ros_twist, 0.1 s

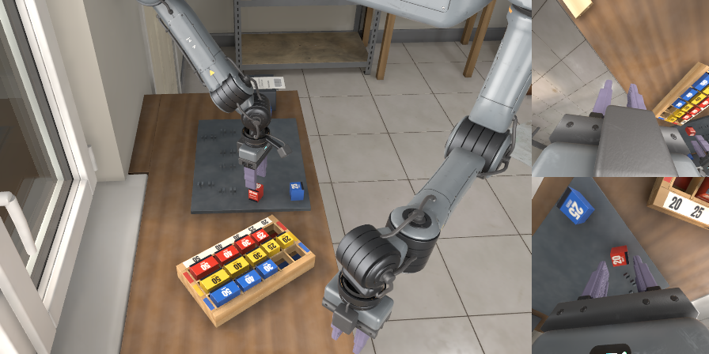R 150 -249 84, 0 0 -100, 97 23 0, 45. L 460 213 204, 0 0 -100, 0 -100 0, 30. Base. Camera 895 374 946, -59 -46 -66, -63 78 1

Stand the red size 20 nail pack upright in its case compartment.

right_twist: {linear: {x: 0.004, y: -0.004, z: -0.097}, angular: {x: 0.00, y: 0.00, z: 0.00}}
right_gripper: {position: 0.045}
left_twist: {linear: {x: 0.000, y: 0.000, z: 0.000}, angular: {x: 0.00, y: 0.00, z: 0.00}}
left_gripper: {position: 0.030}
cmd_vel: {linear: {x: 0.000, y: 0.000}, angular: {z: 0.00}}
